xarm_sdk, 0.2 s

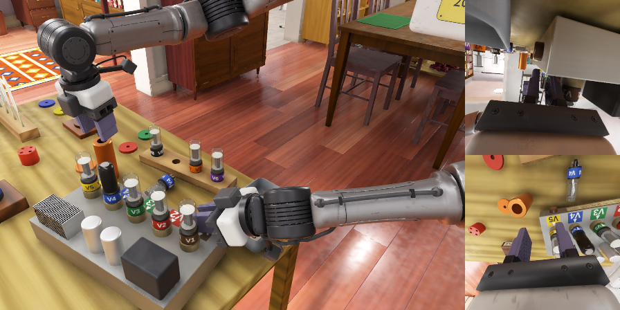R 592 -528 172, -13 -4 -99, -19 98 -1, 45. L 557 -262 77, 24 -84 -48, 96 28 0, 14. Base. Camera 850 70 519, -61 -55 -57, -68 73 2
right.set_servo_cartesian([592.1, -528.4, 171.7, -179.4, -7.9, -169.0])
right.set_gripper_position(409)
left.set_servo_cartesian([557.1, -261.6, 77.4, 179.8, 61.4, 105.8])
left.set_gripper_position(123)
base.move(0.0, 0.0, 0.0)

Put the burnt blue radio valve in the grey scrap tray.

right.set_servo_cartesian([609.6, -483.2, 189.7, -179.7, -14.5, -169.0])
left.set_servo_cartesian([552.7, -256.5, 62.5, 180.2, 59.8, 106.3])
base.move(-0.2, 0.0, 0.0)
